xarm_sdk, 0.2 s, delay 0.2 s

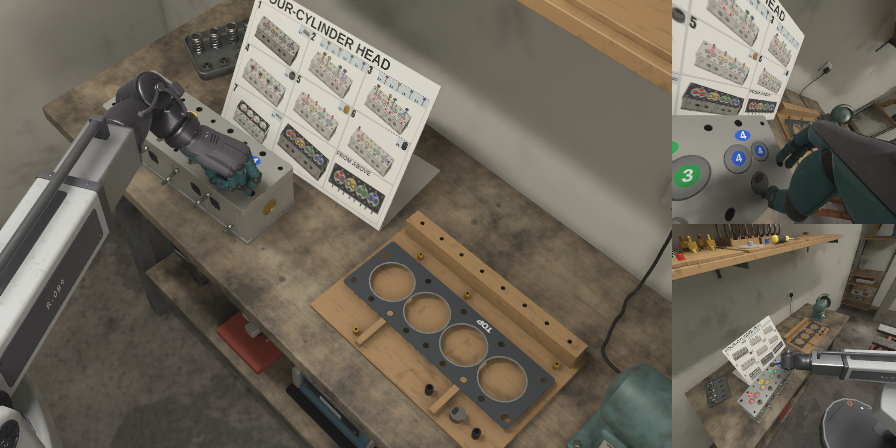R 563 320 128, 1 -13 -99, 78 -62 9, 32, tips 15 24 122, 24 71 123, 6 72 123, -9 31 78, -18 32 71. Base. Camera 266 -555 1274, 29 51 -81, 87 -50 0
arm.set_servo_cartesian([562.5, 319.6, 127.7, 174.8, 5.6, 51.0])
arm.set_gripper_position(296)
arm.move_thumb(14.8, 24.0, 122.4)
arm.move_index(23.8, 71.0, 122.5)
arm.move_middle(5.9, 72.0, 122.7)
arm.move_ring(-8.6, 31.3, 78.2)
arm.move_little(-18.4, 32.3, 70.5)
base.move(0.0, 0.0, 0.0)

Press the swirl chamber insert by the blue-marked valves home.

arm.set_servo_cartesian([562.5, 320.1, 127.5, 174.7, 5.6, 51.0])
arm.set_gripper_position(303)
arm.move_thumb(15.2, 23.4, 122.7)
arm.move_index(23.9, 71.5, 122.9)
arm.move_middle(5.9, 71.7, 122.7)
arm.move_ring(-8.6, 31.1, 77.6)
arm.move_little(-18.2, 32.5, 71.2)
